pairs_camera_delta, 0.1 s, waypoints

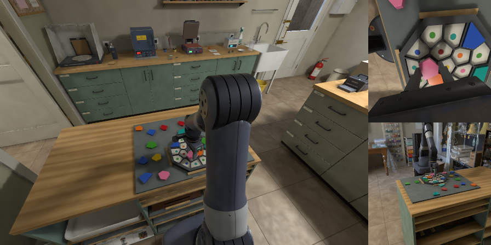R 40 165 751, 0 74 67, -50 -58 65, 46. Base. Camera 1532, 0 -75 -66

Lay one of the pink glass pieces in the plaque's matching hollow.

position x=+1 y=+3 z=+3 rotation rx=-0.3 ry=+0.5 rz=+0.5 grip=-3 | base forward=+0 left=+0 turn_left=+0.0
